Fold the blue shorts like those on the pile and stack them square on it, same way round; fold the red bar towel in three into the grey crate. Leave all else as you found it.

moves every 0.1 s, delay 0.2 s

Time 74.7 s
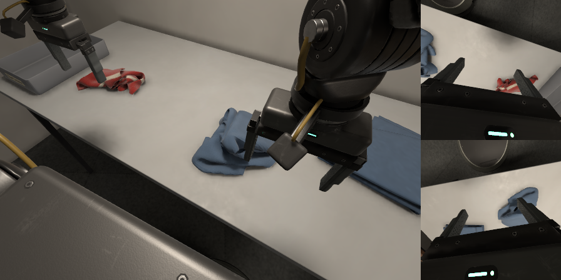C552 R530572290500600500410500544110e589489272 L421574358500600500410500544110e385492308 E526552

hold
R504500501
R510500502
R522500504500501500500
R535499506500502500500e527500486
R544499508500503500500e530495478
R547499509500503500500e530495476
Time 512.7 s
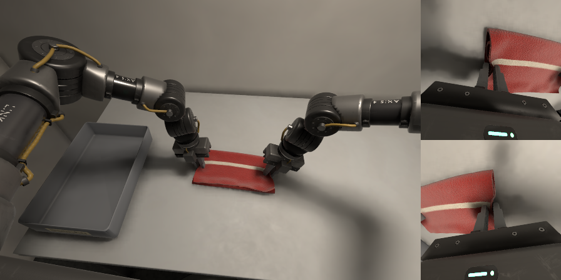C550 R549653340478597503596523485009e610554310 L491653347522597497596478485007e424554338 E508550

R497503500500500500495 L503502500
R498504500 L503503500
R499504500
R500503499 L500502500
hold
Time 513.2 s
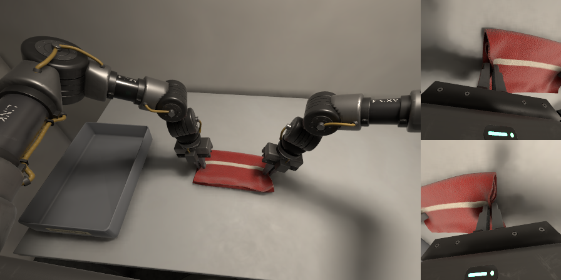C550 R548653340477597504596523485007e610554310 L492653347522598497596478485007e425554338 E508550

hold
L500503500
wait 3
L500501500
L500500500499500500512
L499498500
L498497501500500499521
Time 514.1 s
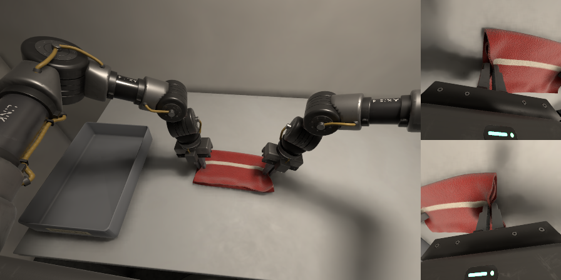C550 R548652340477597504596523485006e610554310 L493653347522597497596478485007e425554338 E508550

L496495501500500498500
L495494501500500497509
L495495501499500497500
L495497502499500496507
L495499502499500495500
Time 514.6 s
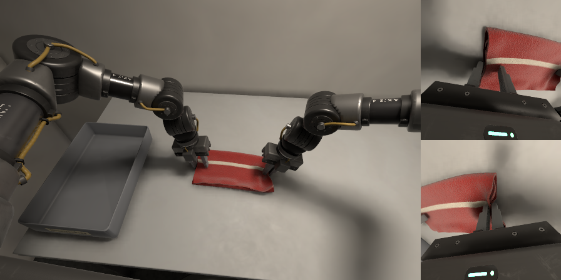C550 R548652340477597504596523485006e610554310 L491651347525597497596475485037e420553337 E508550

L495500501499500494500
L496500500499500495500
L497501500499500496500
L499501500500500498500
L500501500500500500503
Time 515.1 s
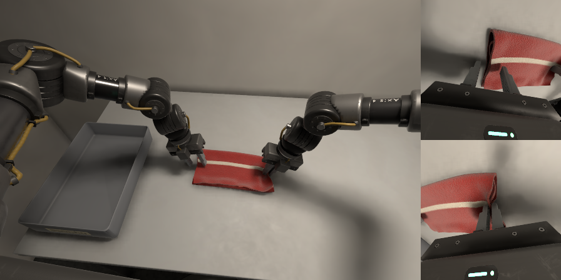C550 R548652340477597504596523485006e610554310 L489650347533594495593467486044e413555335 E508550

L500500500500500500500
hold
hold
hold
hold
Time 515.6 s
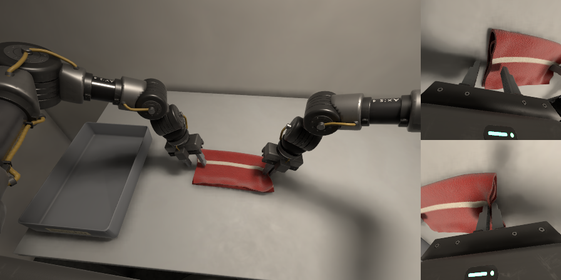C550 R548652340477597504596523485006e610554310 L488651347534594495593465486047e412555335 E508550

L503502500
L504503500
L505503500
L504503500
L503502500
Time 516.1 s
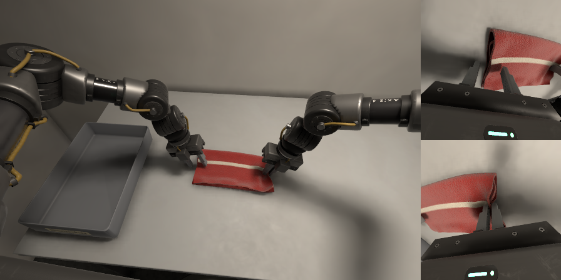C550 R548652340477597504596523485006e610554310 L490652347534594495593466486047e414556335 E508550

hold
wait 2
L500501500
L501502500
L501503500
L501503500
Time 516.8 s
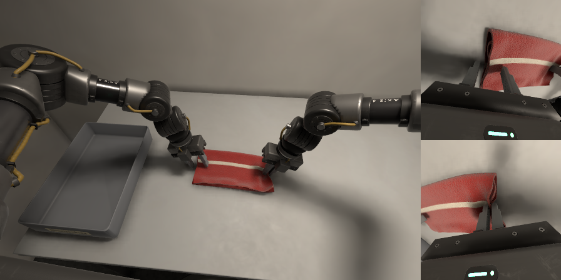C550 R548652340477597504596523485006e610554310 L490652347534594495593465486047e414557336 E508550

L501503500
L501503500
hold
L501503500500500500500
L502503500500500500494
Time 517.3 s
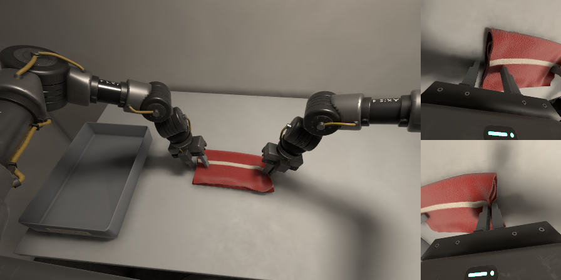C550 R548652340477597504596523485006e610554310 L491653347534594495593466486047e415557336 E508550

hold
L503503500500500499488
L503502500
L503501500500500500490
L503502500500500500490
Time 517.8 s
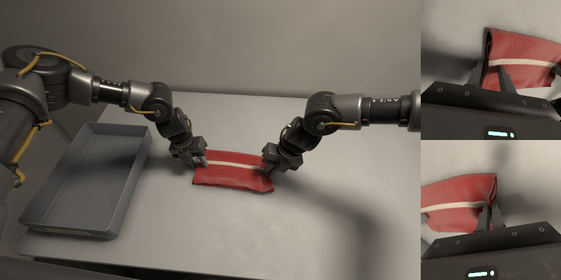C550 R548652340477597504596523485006e610554310 L491653347534594495593466486035e416558336 E508550

L502501500500500500497
L502501500
L503502500500500500490
hold
L502502500500500500492
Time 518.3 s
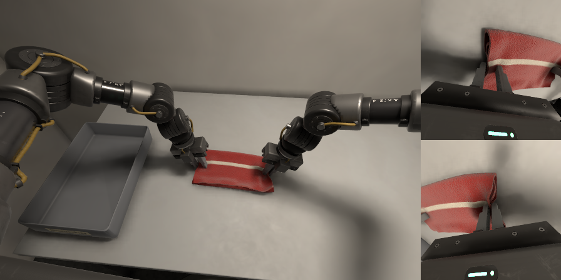C550 R548652340477597504596523485006e610554310 L492654347534594495593466486018e417558336 E508550

L502502500
L502503500
L502503500500500500495
L502503500500500500494
L501504500
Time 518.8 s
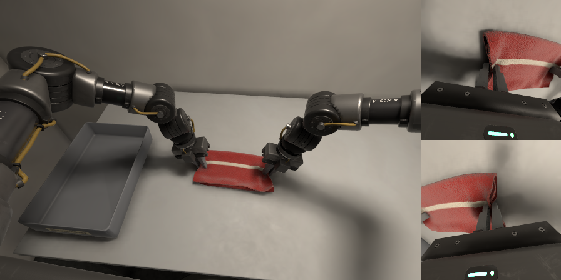C550 R548652340477597504596523485006e610554310 L494653347534594495593465486009e417558336 E508550

hold
L500504500
L500503500
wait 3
R500501500 L500500500
R499496500 L500495500
